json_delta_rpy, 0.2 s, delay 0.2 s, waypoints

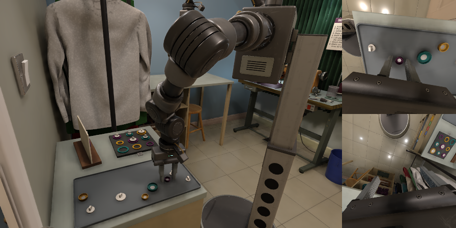R 456 -25 489, 0 0 -100, 0 100 0, 110. L 220 528 22, 0 0 -100, 66 75 0, 34. Base. Camera -74 1021 504, 47 -80 -38, -85 -52 3

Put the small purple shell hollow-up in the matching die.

{"right": {"position": {"x": 0.3, "y": 0.0, "z": -0.2}}, "left": {"position": {"x": 0.3, "y": 0.2, "z": 0.0}, "grip": 0.15}}
